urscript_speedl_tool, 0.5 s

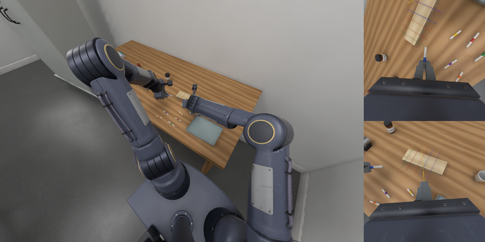R 59 587 528, 0 74 67, 100 0 0, 0. L -106 578 595, 27 87 40, -3 43 -90, 6. Camera 699, 0 83 56, 100 0 0

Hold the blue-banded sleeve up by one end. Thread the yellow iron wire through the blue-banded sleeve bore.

speedl(in_tool([-0.045, -0.050, -0.042, 0.21, 0.02, -0.24]), a=5) # right
rq_move(255) # right
speedl(in_tool([-0.016, 0.006, -0.006, 0.10, 0.34, 0.64]), a=5) # left
rq_move(241) # left
